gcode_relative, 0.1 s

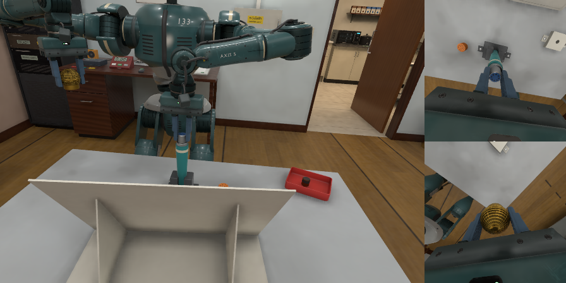R 327 -243 311, 1 1 -100, 79 -62 1, 53. L 402 107 196, 0 -1 -100, 0 -100 1, 24. Base. Camera 1036 227 506, -89 -5 -45, -8 100 5

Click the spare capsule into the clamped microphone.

T1 G91 G1 X0.0 Y0.0 Z0.0 A0.0 B0.0 C0.0 S43.9
T2 G91 G1 X0.4 Y0.5 Z-1.9 A0.0 B0.0 C0.0 S0.5
